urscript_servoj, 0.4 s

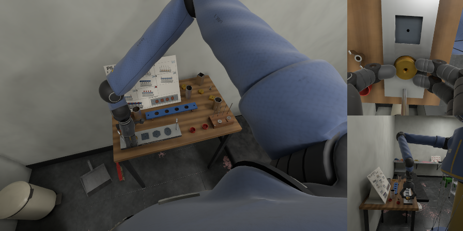R joints 97 12 -126 114 -55 -8 16, 581 27 27, 1 1 -100, -99 15 -1, 29, tips 0 -27 159, 15 26 160, -15 24 160. Torso joints 828. Head -22 53. Camera 125 -32 785, 55 -23 -81, -38 -92 0
servoj([1.7012, 0.2031, -2.2067, 1.9952, -0.9542, -0.1353, 0.2877])
rq_move(206)
set_thumb([0.000, -0.027, 0.159])
set_index([0.015, 0.026, 0.160])
set_middle([-0.015, 0.024, 0.160])
set_torso([0.828])
set_head([-0.3905, 0.9318])

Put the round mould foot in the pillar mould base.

servoj([1.6992, 0.2027, -2.2066, 1.9927, -0.9547, -0.1350, 0.2859])
rq_move(203)
set_thumb([0.000, -0.028, 0.159])
set_index([0.015, 0.027, 0.160])
set_middle([-0.015, 0.026, 0.160])
